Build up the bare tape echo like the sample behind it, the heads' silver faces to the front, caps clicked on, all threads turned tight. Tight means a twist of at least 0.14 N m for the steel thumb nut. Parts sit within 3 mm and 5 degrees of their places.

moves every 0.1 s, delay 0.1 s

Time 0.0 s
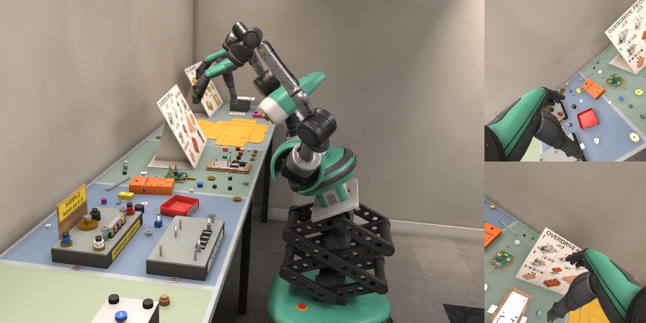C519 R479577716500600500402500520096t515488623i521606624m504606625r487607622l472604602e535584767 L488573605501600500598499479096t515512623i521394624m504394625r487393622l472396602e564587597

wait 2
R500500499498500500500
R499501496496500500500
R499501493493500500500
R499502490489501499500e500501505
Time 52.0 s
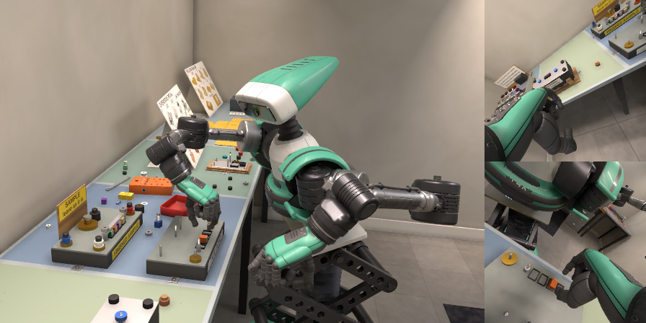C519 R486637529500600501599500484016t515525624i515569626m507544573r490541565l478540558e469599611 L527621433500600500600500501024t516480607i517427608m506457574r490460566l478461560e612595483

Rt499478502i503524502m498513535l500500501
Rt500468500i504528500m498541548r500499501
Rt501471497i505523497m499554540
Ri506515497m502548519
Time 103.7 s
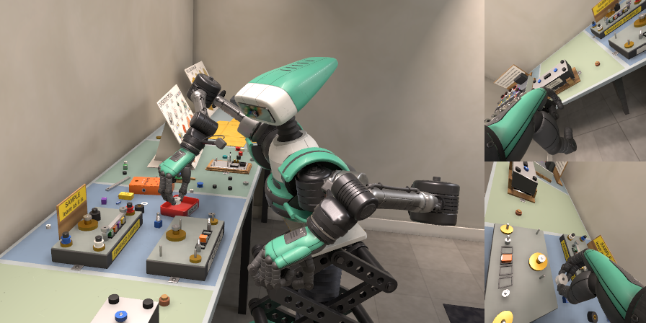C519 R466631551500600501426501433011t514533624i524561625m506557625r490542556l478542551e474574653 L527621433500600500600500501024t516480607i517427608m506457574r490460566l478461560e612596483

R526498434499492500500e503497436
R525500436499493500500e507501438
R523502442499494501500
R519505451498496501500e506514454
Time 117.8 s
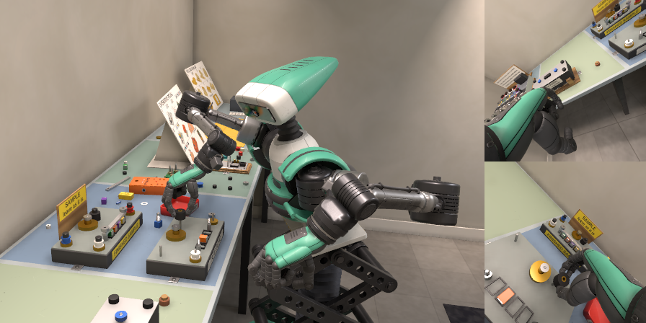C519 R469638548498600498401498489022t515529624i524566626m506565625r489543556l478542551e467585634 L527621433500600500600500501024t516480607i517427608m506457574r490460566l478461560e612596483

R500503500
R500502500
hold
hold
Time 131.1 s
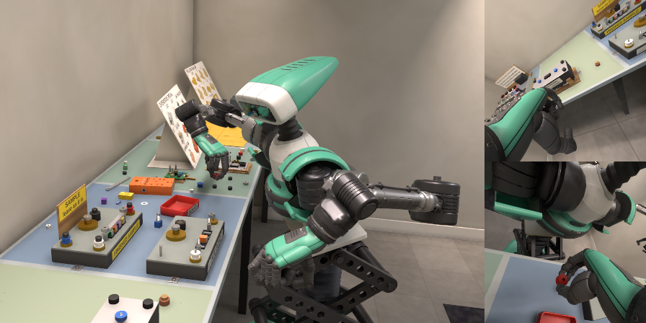C519 R490631601500600501586500450011t515533624i524560625m506558625r490543556l478541551e484601689 L527621433500600500600500501024t516480607i517427608m506457574r490460566l478461560e612596483

R502501427499480500500e461492415
R502503434499483501500e475493423
R502507444499486501500e485499434
R501509458498490501500e493500452
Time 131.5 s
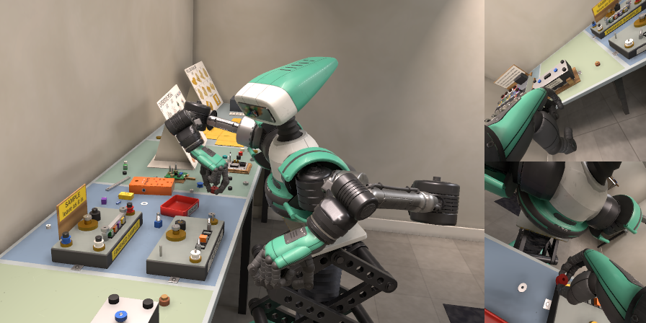C519 R490632573501600501597499475011t515533624i524560625m506558625r490543556l478541551e466598656 L527622433500600500600500501024t516480607i517427608m506457574r490460566l478461560e612596483

R501512473498494500500
R500511485
R500509494
R500505498500500501500
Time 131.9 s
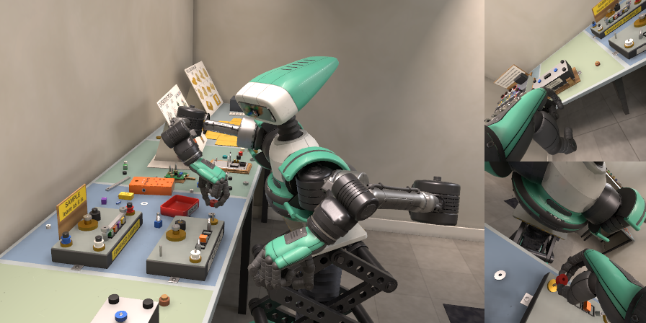C519 R490636560501600500599499485011t515533624i524560625m506558625r490543556l478541551e464599642 L527621433500600500600500501024t516480607i517427608m506457574r490460566l478461560e612595483

hold
hold
hold
hold
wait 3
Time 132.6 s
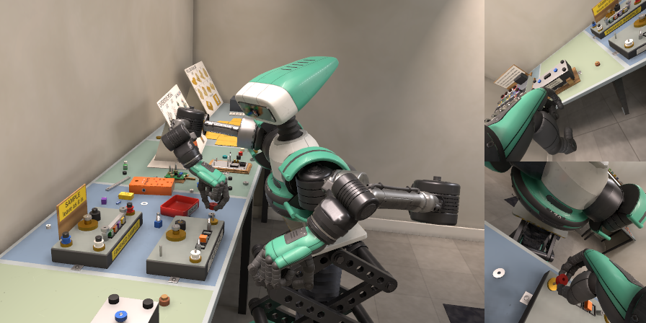C519 R490637560500600500599500485011t515533624i524560625m506558625r490543556l478541551e464599642 L527621433500600500600500501024t516480607i517427608m506457574r490460566l478461560e612595483

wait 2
R500502500500500499500
R500503499499500497500
R500505498499500496500t501513496i498491497m500496498
R500504498500500497500
R500504499
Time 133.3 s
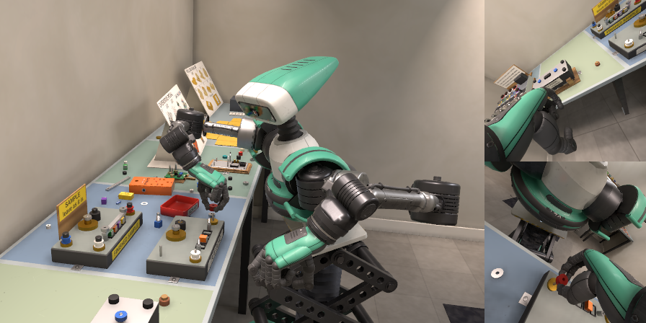C519 R490638559503600499599497485011t515533624i524560625m506558625r490543556l478541551e464601642 L527621433500600500600500501024t516480607i517427608m506457574r490460566l478461560e612595483

R500503500
R500504501
R500504501
R500504500t502508498i499493498m500498500
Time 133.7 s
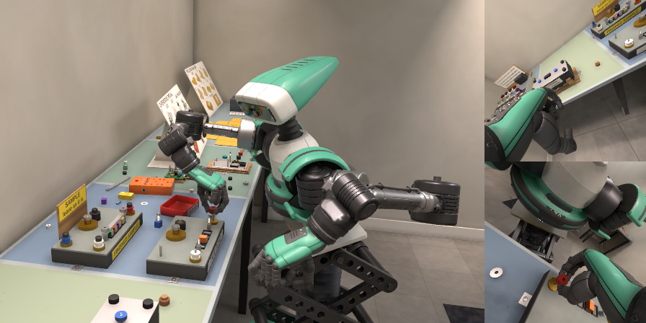C519 R490640559504600500599496485011t515533624i523560625m506558625r490543556l478541551e464602642 L527621433500600500600500501024t516480607i517427608m506457574r490460566l478461560e612595483

R500503500
R500502500
hold
hold
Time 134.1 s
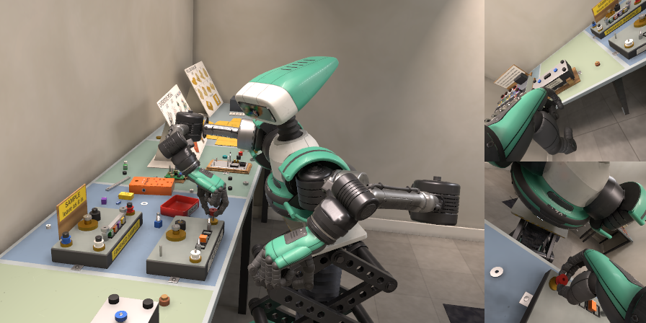C519 R490641559504600500599496485012t515533624i523560625m506558625r490543556l478541551e463603642 L527621433500600500600500501024t516480607i517427608m506457574r490460566l478461560e612595483

hold
R500505500
R501510500
R501513500
R500510500
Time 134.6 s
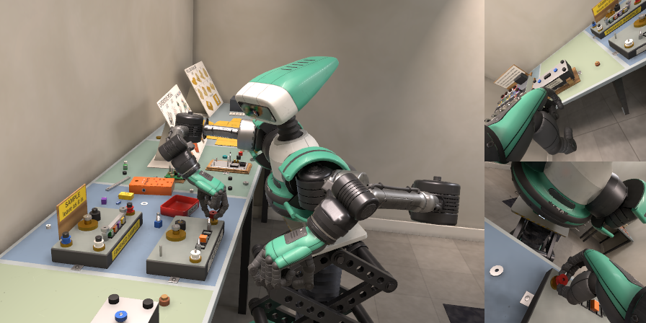C519 R490644559504600500599496485012t515532624i523560625m506558625r490543556l478541551e463604642 L527621433500600500600500501024t516480607i517427608m506457574r490460566l478461560e612595483

R500506500
hold
Rt501510498m500498499
Rt501511497i499492498
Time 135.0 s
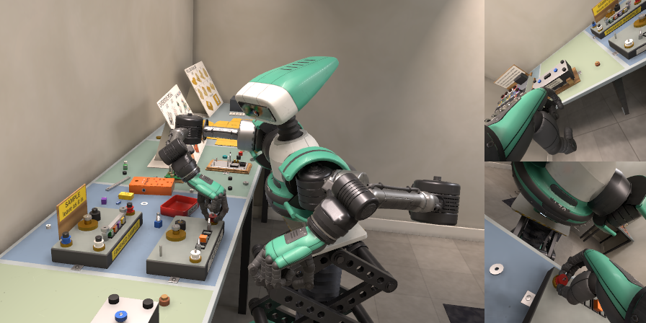C519 R490646559504600499599496485012t515532624i523560625m506557625r490543556l478541551e463605642 L527621433500600500600500501024t516480607i517427608m506457574r490460566l478461560e612595483

Rt501513496i499491497m500497498
Rt501506498i500496498m500498499
R500500500t500499500i499500500m500499500
R500499500i499501500m500501500
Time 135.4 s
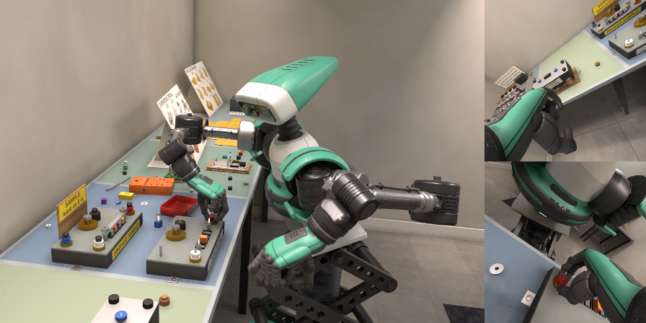C519 R490646559504600499599496485012t515532624i524560625m506558625r490543556l478541551e463605642 L527621433500600500600500501024t516480607i517427608m506457574r490460566l478461560e612595483

Rt500498500i499502500m500502500
Rt500498500i500502500m500503500
Rt500497500i500503500m500503500
R500496500t500492500i500508500m500510501r500499502l500500502e500495501
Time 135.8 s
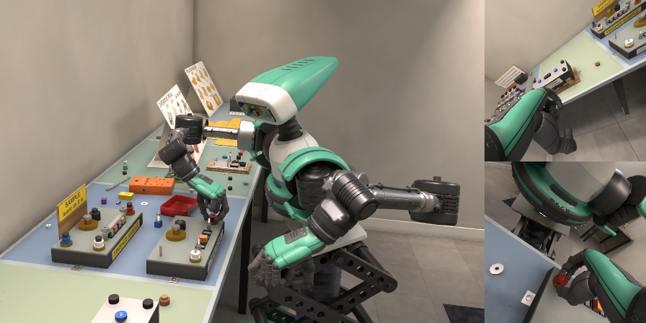C519 R490646559504600500599496485017t515530624i523563625m506560625r490543556l478541551e463605642 L527621433500600500600500501024t516480607i517427608m506457574r490460566l478461560e612595483

R500489501t500494500i501507500r500498506l500499503e500492501
R500484501m500508500r500499505l501498506e501490500
R500481500
R500483500r500500502l500500503
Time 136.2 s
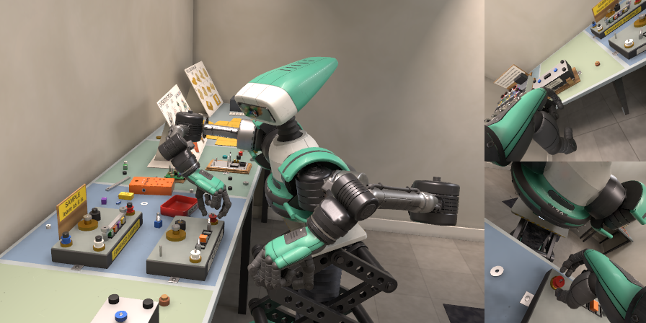C519 R490642559504600500599496485031t515523624i524570625m506570625r490541561l478540555e463603642 L527621433500600500600500501024t516480607i517427608m506457574r490460566l478461560e612596483

Rr500500502l500500502
Rl500500502
R500500500r500500502
Rr500500502
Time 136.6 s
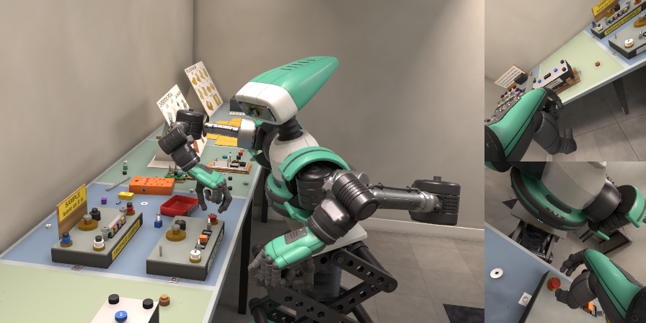C519 R490638559504600500599496485032t515523624i524570625m506570625r490541563l478540558e464601642 L527622433500600500600500501024t516480607i517427608m506457574r490460566l478461560e612595483

Rl501500501
Rr500499501
Rt500499500i499502500m500499500
Rt500492502i498511502m500492496
Rt500479502i496523502m499476477
Rt501471499i494529499m500476462
